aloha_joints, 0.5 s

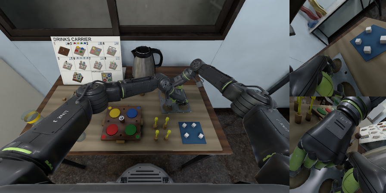R joints 67 28 -74 48 109 -73 -84, 567 -175 20, -1 0 -100, -6 100 0, 29, tips 16 17 107, 16 78 108, 6 43 74, -10 40 66, -21 39 60. L joints 70 -4 -92 59 91 -46 -30, 471 -182 20, 0 0 -100, -7 100 0, 29, tips 16 -17 107, 16 -77 108, 6 -44 74, -10 -40 66, -21 -39 59. Torso joints 384. Base. Head 0 52. Camera 100 -2 586, 62 0 -79, 0 -100 0
[1.229, -0.073, -1.605, 1.024, 1.593, -0.800, -0.526, 0.30, 0.016, -0.017, 0.107, 0.016, -0.077, 0.108, 0.006, -0.044, 0.074, -0.010, -0.040, 0.066, -0.021, -0.039, 0.059, 1.165, 0.492, -1.283, 0.842, 1.902, -1.276, -1.461, 0.30, 0.016, 0.017, 0.107, 0.016, 0.078, 0.108, 0.006, 0.043, 0.074, -0.010, 0.040, 0.066, -0.021, 0.039, 0.060, 0.384, 0.000, 0.000, 0.000, -0.001, 0.900]

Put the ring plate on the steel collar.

[1.200, -0.084, -1.604, 0.988, 1.591, -0.789, -0.559, 0.30, 0.016, -0.017, 0.107, 0.016, -0.077, 0.108, 0.007, -0.044, 0.074, -0.010, -0.040, 0.066, -0.021, -0.039, 0.059, 1.146, 0.467, -1.277, 0.792, 1.898, -1.270, -1.498, 0.30, 0.016, 0.017, 0.107, 0.016, 0.078, 0.108, 0.006, 0.043, 0.075, -0.010, 0.040, 0.066, -0.021, 0.039, 0.060, 0.383, 0.000, 0.000, 0.000, -0.002, 0.900]
